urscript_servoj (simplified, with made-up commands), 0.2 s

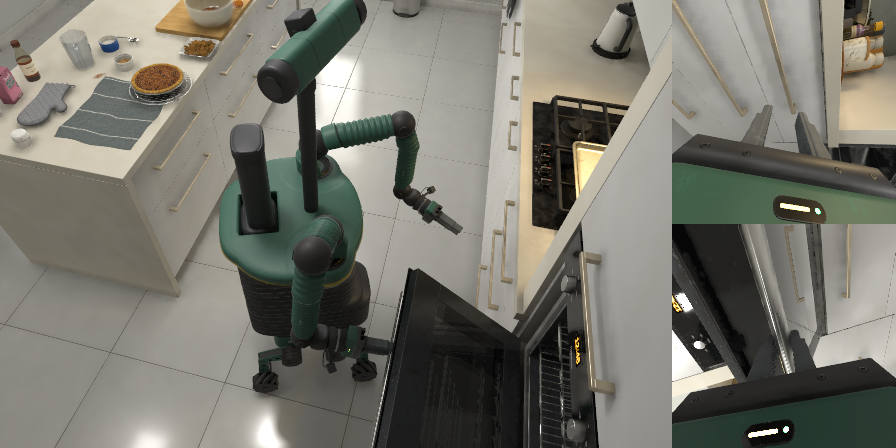R joints 102 42 -7 135 -95 -86 94, 220 -528 982, 96 -21 -15, -15 6 -99, 22. L joints 1 72 5 109 141 72 -117, 588 10 803, 73 -63 -27, -6 -45 89, 36. Torso joints 623. Base. Camera -23 -1105 2273, 8 63 -77, 99 -12 1
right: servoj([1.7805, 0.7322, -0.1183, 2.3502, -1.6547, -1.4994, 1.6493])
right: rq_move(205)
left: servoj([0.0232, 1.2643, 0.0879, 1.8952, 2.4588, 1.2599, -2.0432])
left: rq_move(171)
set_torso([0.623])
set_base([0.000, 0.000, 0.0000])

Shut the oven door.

right: servoj([1.7149, 0.5766, -0.0753, 2.3805, -1.5760, -1.4819, 1.7746])
right: rq_move(254)
left: servoj([0.0229, 1.2668, 0.0877, 1.8912, 2.4582, 1.2577, -2.0415])
set_base([0.000, 0.000, 0.0001])
